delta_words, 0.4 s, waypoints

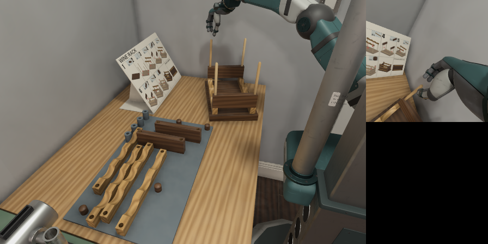R 129 321 1150, -15 98 10, -36 -15 92, 32, tips 15 23 124, 21 71 125, 4 71 125. Base. Camera 1403, -2 60 80, 100 3 0

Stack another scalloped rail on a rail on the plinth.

R left 81 down 84 near 38 tipaway 7 ccw 21 tipright 12 open 1t500500500i500500500m500500500 B500500500
